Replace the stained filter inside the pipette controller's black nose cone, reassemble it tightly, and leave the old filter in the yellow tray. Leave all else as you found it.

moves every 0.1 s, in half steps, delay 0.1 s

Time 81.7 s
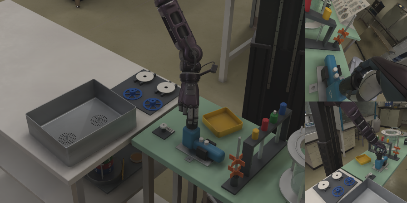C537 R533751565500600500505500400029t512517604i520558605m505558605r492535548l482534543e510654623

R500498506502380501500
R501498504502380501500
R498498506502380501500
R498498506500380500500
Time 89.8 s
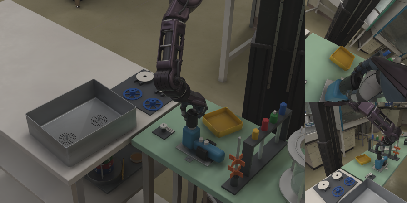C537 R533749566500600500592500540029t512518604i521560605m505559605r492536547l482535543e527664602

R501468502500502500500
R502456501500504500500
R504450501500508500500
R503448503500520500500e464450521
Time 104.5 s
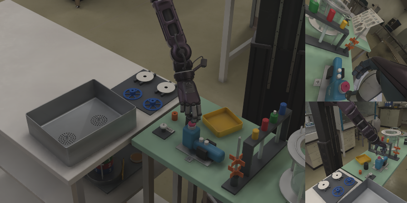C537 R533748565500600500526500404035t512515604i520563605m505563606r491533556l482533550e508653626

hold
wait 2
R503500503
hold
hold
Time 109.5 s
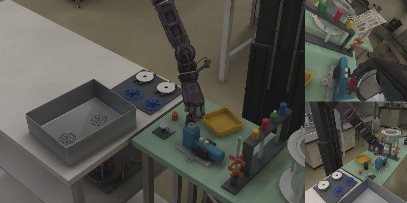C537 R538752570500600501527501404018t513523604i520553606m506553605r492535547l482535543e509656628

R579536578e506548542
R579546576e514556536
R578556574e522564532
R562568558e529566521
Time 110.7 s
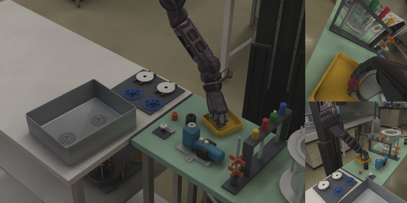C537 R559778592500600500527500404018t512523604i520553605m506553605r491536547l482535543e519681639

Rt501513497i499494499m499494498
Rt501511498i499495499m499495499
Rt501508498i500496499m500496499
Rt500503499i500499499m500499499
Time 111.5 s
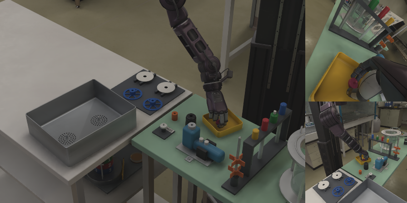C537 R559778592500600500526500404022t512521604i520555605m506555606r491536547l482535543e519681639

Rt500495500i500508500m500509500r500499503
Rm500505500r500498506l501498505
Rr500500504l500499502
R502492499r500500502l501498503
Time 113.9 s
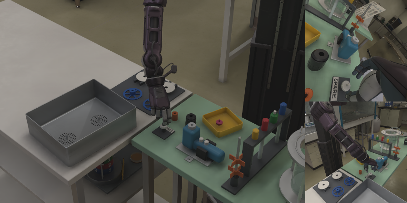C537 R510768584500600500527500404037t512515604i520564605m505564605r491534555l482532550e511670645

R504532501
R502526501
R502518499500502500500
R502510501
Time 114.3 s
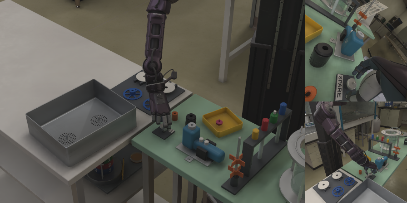C537 R510774584500600500527500404037t512515604i520564605m505564605r491534555l482532550e515676644

hold
hold
Rt500505500i500495500m500495500
hold
Ri500495500m500495500
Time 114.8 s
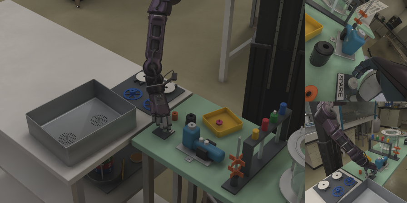C537 R510775584500600500527500404032t512517604i520562605m505562605r491534555l482532550e515678643

Rt500504500i500495500m500494500
Rt500504500i500495500m500495500
Rt500504500i500495500m500494500
Rt500504500i500495500m500494500
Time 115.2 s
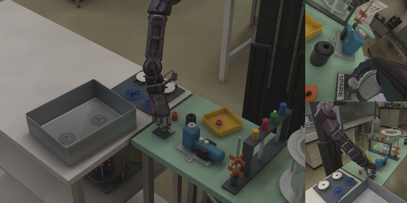C537 R510775584500600500527500404023t512521604i520556605m505556606r491534555l482532550e515678643

Rt500499500m500499500
Rt501505499i499497499m500497498l500501500
Rt501511497i499496498m499495497r500500498l501501498
Rt502516495i499494497m499493496
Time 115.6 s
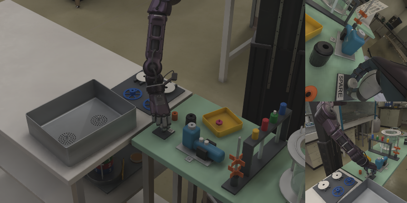C537 R510775584500600500527500404020t512521605i520553606m506554606r491534555l482532550e515678643

Rm500493497r500500498
Ri499492498r500500498l500500498
Rt501514496r500500498
Rm499492497r500500498l500500498
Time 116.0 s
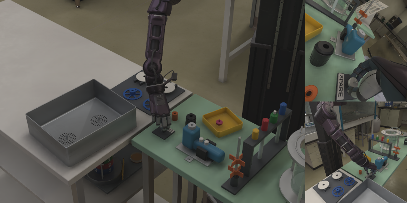C537 R510775584500600500527500404017t513524604i520554605m506553605r491534553l482533548e515678643

Rr500500498l500500498
R502492499
R501484498m500493498r500500498l500501498
R501468498
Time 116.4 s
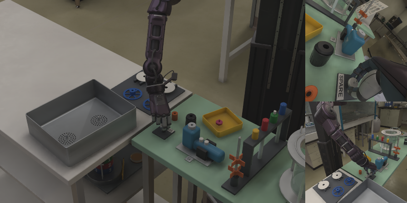C537 R510774584500600500527500404017t513524604i520553605m505553605r491534551l482533545e515677643

R505454497r500501498
R516438488
R535426473
R555426458r500501498l500501499
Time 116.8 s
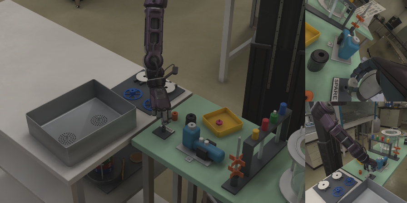C537 R511766583500600500527500404017t513524604i520553605m505553605r492535549l482534544e510669644

R569432446
R574446441
R572462440
R561480452
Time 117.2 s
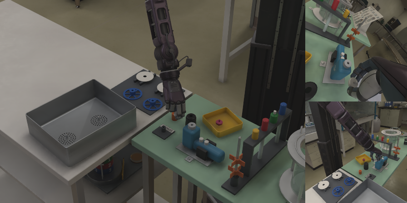C537 R525752572500600500526500404017t513524604i520553605m505553605r492536547l481535543e508653629

R546494466
R527502481
R512502493
R504500499
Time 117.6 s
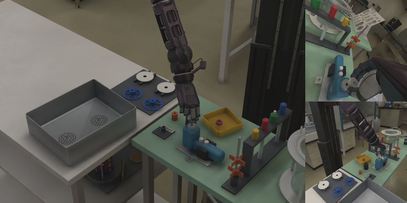C537 R532751566500600500527500404017t513524604i520553605m505553605r492536547l481535543e510653623

hold
hold
R502504501
R502508501t500515496m500492497r500501500
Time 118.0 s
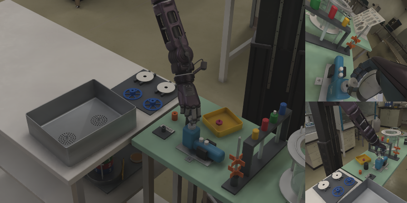C537 R533751566500600500527500404017t513524604i520553605m505553605r492536547l481535543e510653623

R502512501
R502510499
R502510499
R502508499
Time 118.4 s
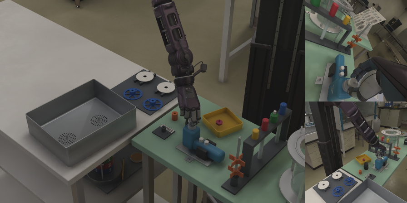C537 R533753565500600500527500404017t511523604i520553605m506553605r492536547l481535543e510655623

R502510501
R502508501
R502510501t502516495
R502512501
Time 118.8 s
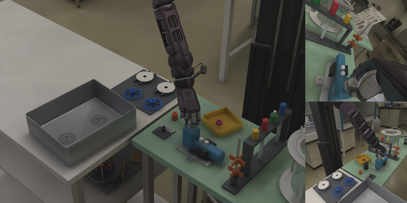C537 R533755565500600500527500404017t511523604i520553605m506553605r492536547l481535543e511657623

R502514501
R502512501
R502512501
R502512501
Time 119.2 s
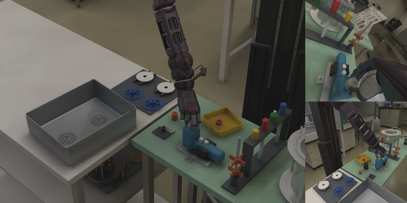C537 R533757565500600500527500404017t511524604i520553605m506553605r492536547l481535543e511659623

R501514502500498500500
R501518502t503516496
hold
hold
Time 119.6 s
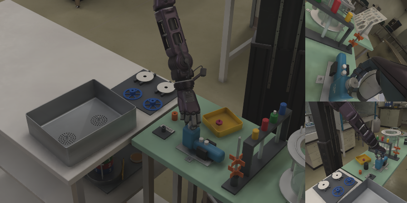C537 R533757565500600499527499404017t512523604i520552605m506553605r492536547l481535543e512660624

hold
R501508502t501508498i499496499m500496499
R501500502502502501500t500501500i500499500m500500501
R501500502t500498500i500502500m500502500
Rt500496500i500504500m500504500
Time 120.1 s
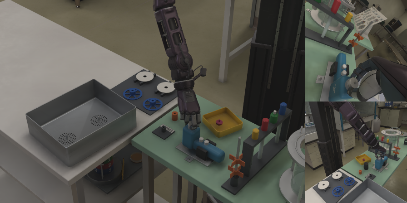C537 R533757565500600500527500404018t511522604i520553605m506553605r492536547l481535543e511659623

Rt500491500i500510500m500510499r500500501l500500501
Rt501492500i500511500m500511500r500498505l500500503
Rt501496500i500508500m500507500r500499503l500499503
Ri500503500r500498505l501498505
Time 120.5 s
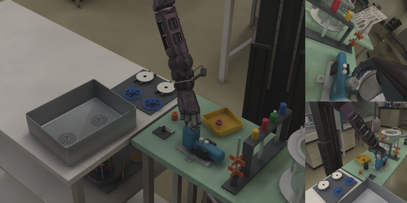C537 R533757566500600500526500404034t512515604i520562605m506562605r492536548l481535544e511659623

R502490501r500499504
R502476501i500499500l500500502
R500458506500502500500l500500501
R497442518500504500500r500500502l500500501e481442509
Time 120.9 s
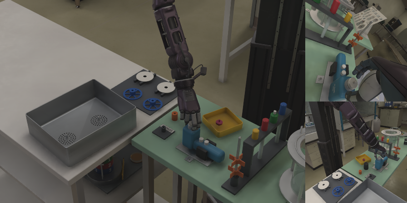C537 R533754566500600500526500404037t512515604i520564605m506564605r492534554l482533548e510655623

R486456546500506500500r500500501e474452536
R477486577500508500500
R471518596500510500500
R470536600500510500500
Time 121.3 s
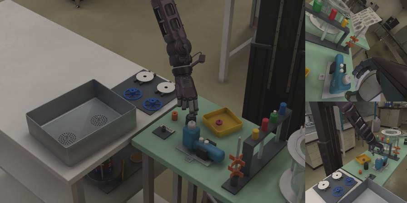C537 R530748573500600500523500403037t512515604i520564605m506564605r492534555l482533549e506649630

R470548593500510500500
R471556587500510500500
R475564576500510500500
R481568563500510500500
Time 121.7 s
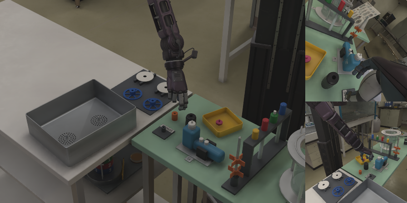C537 R523758594500600500515500401037t512515604i520564605m506564605r492534555l482533549e506660652

R486560546502508501500
R494546525e518538516
R502526509500502500500e511522503
hold
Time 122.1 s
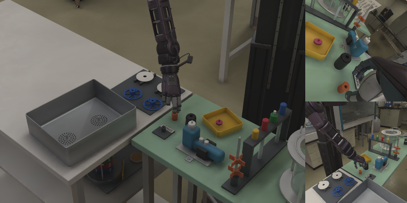C537 R520768602500600500511500401037t512515604i520564605m506564605r492534555l482533549e509667656

hold
hold
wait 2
R503498497
hold
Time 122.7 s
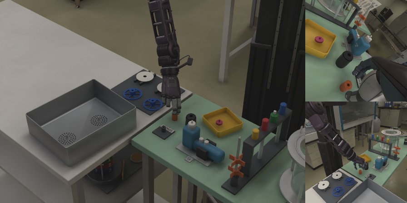C537 R520770602500600500510500401037t512515604i520564605m506564605r492534555l482533549e509668656

hold
hold
R502512499
R502524499
R502532499
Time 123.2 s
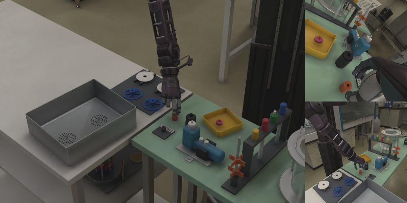C537 R520771602500600500510500401037t512515604i520564605m506564605r492534555l482533549e511670656

R502532499
R502526501
R504518501
R502508499
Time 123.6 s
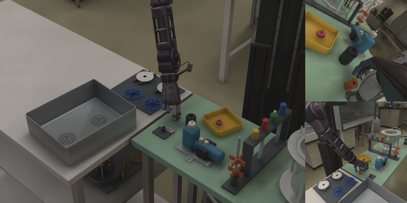C537 R520777602500600500510500401037t512515604i520564605m506564605r492534555l482533549e513675657

hold
hold
Rt500505500i500495500m500495500
hold
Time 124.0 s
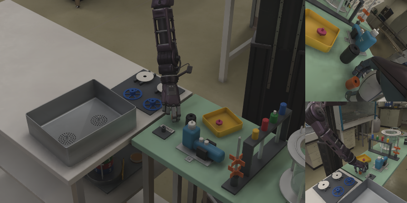C537 R520778602500600500510500401037t512515604i520564605m506564605r492534555l482533549e514676657

Ri500495500m500495500
Rt500504500i500495500m500495500
Ri500495500m500495500
Rt500503500i500495500m500495500
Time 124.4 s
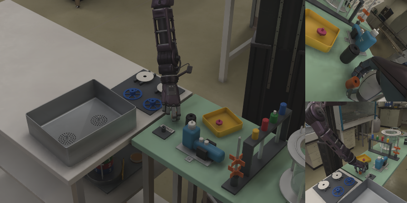C537 R520778602500600500510500401026t512519604i520558605m506559605r492534555l482533549e514676657

Rt500504500i500495500m500495500
Rt500504500i500495500m500495500
Rt500504500i500495500m500495500
Rt500499500i499500500m500495500
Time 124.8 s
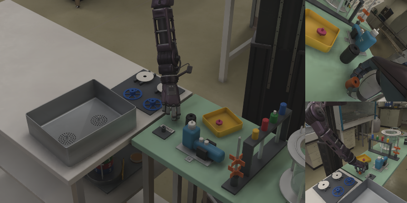C537 R520778602500600500510500401017t512523604i521553606m506552605r492534555l482533549e514676657

Rt501504499i499497499m499498499
Rt502513497i498494498m499496498r500500498l501500499
Rt502521493i498490497m499494496l501500498
Rt501516495i499492497m500495497r500500497
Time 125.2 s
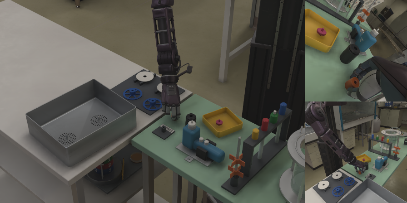C537 R520778602500600500510500401015t513523605i520551605m505550605r492534555l482533549e514676657

Rt501515495i499491497m500494497l500500498
Ri499490497r500500498l500500498
Rt502515496r500500498
Rr500500498l500500498
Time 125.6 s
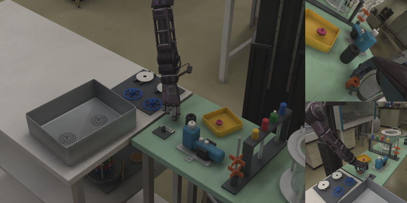C537 R520778602500600500510500401014t512525604i520552605m505550605r492534552l482533547e514676657

hold
Rt503516495m500493497r500500498l500501498
R504492499t503517494i498490496r500500498
R504478499
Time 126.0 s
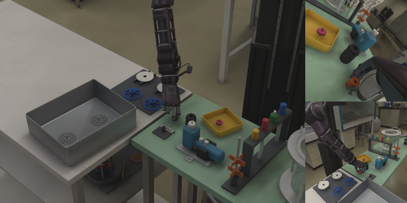C537 R520778602500600500510500401014t512524604i521551606m505550605r492534550l482534545e514676657

R505456489500498500500t503518494r500501498l500501499
R511436478500494500500m499492497
R516424461500492500500t503519494i497489496l500501499
R523422446500492500500t503520493i497488496m499491496r499501499
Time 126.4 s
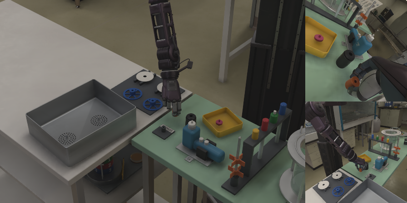C537 R521771600500600499512499401013t512525604i521551605m506550605r492534548l482535543e510669655

R527424433502490501500t503521493
R529430425502490501500
R529434419500490500500r500501500
R529442417500490500500
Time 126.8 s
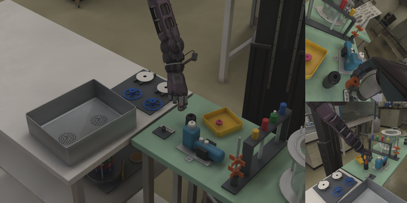C537 R526754586500600500519500402013t512525604i520551606m505550605r491535547l482535543e505654640

R529450417500490500500
R529462419500492500500
R524478434500494500500
R517496457500496500500
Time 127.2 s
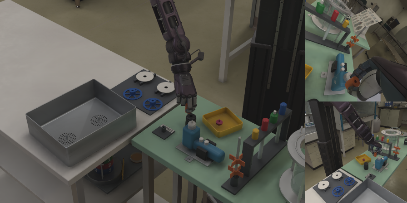C537 R531746570500600500525500403013t512525604i520551606m505550605r491536547l482535543e508648626

R509506478500498500500
hold
hold
R504498501
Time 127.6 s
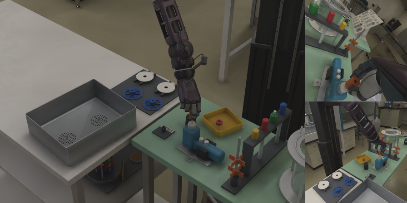C537 R533746565500600500527500404013t512525604i520551606m505550605r491536547l482535543e509648623

hold
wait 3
R501500502
hold
hold
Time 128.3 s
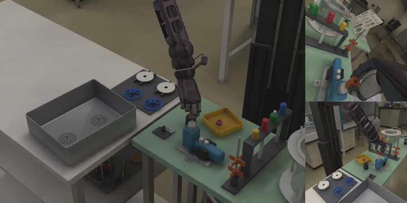C537 R533746566500600500527500404013t512525604i520551606m505550605r491536547l482535543e509648623

hold
R502504501
R501508498500498500500t503522492i498487495
R501510498
R502510499
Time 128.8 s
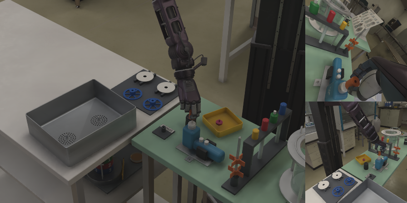C537 R533747566500600500527500404013t512525604i520551606m505550605r491536547l482535543e509649623

R502510499
R502510501
R502508501
R502508501
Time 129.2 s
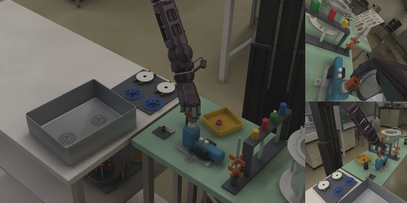C537 R533750565500600500527500404013t512525604i520551606m505550605r491536547l482535543e509652623

R502510501
R501512502
R501512502
R501512502
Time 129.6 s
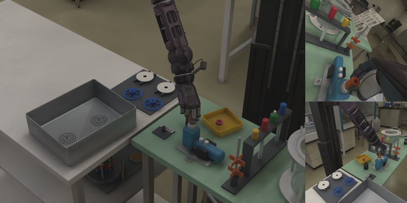C537 R533751565500600500527500404013t511525604i520551605m505550605r491536547l482535543e510654623

R501514502
R501514502
R501516502
R501518502
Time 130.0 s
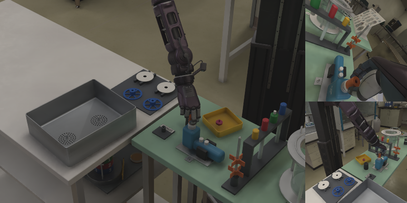C537 R533752565500600499527499404013t511525604i520551605m505550605r491536547l482535543e510655623

R501522502
R501524502
R501524502
hold
